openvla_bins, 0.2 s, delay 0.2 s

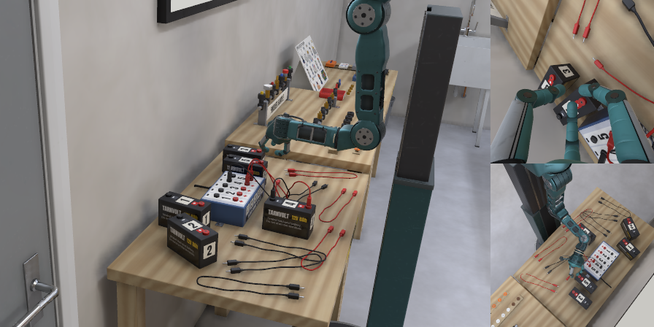R 98 -56 2020, -17 50 85, -20 83 -52, 26, tips 0 -22 152, 18 11 152, -18 11 152. Base. Camera 888, 6 -92 -39

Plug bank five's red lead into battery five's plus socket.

133 158 138 133 121 109 45 128 128 128 128 128 128 128 128 128 128 128 128
